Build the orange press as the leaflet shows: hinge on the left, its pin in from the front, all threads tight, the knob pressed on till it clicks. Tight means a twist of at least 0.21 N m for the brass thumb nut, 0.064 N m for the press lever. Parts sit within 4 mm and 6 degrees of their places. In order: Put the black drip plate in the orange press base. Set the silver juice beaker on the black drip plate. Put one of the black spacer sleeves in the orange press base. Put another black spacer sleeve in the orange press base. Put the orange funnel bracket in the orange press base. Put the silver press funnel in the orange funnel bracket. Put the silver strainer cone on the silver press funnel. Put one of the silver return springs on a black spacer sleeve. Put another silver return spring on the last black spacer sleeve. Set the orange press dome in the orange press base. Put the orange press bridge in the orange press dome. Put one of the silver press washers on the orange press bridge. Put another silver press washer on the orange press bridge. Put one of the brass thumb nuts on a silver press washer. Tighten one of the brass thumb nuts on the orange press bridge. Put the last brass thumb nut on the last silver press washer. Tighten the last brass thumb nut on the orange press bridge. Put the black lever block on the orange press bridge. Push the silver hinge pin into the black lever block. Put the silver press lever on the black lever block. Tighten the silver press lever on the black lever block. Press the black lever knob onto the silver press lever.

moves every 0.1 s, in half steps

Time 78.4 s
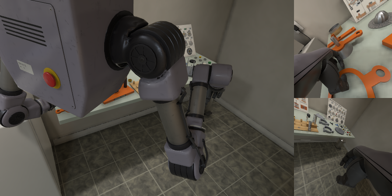C536 R576621420498600502540499591031t515524624i522569625m505570626r489540566l473538559e538615335 L397674475500600500562500422012t516472608i522436609m505456574r489460566l473463560e382614380

L500512500
hold
L500502500
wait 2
Lt500497500i500503500
Lt500495500i500504500
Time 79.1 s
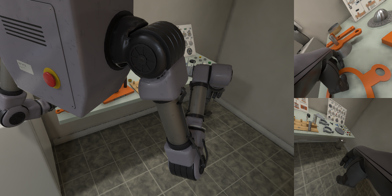C536 R576621420498600502540499591031t515524624i522569625m505570626r489540566l473538559e538615335 L397675475500600500562500422011t516472608i522436609m505456574r489460566l473463560e383614380

Li500504500
Li500504501
Lt500498501i500504501
Li500504501
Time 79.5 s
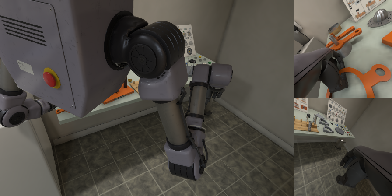C536 R576621420497600502540499591031t515524624i522569625m505570626r489540566l473538559e538615335 L397675475500600500562500422003t516467608i522442609m505456574r489460566l473463560e383614380

Lt500497500i500505500
Lt500496500i500501500
Lt501498499i500503498
Lt501490495i499510494m500500497r500500498l500499498
Lt503483491i499517489r500500497l500500497
Lt503481489i499518487m500500497
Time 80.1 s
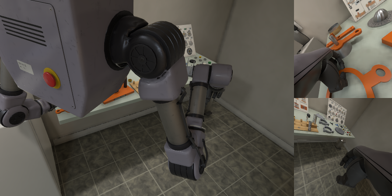C536 R576621420498600502540499591031t515524624i522569625m505570626r489540566l473538559e538615335 L397675475500600500562500422000t515465608i522445609m505456572r489460564l473462558e383614380

Li498519487m500500497r500500497l500500498
Lt503481489m500500497r500500497l500500498
Lm500500497l500500498
Lm500500497r500500497l500500498
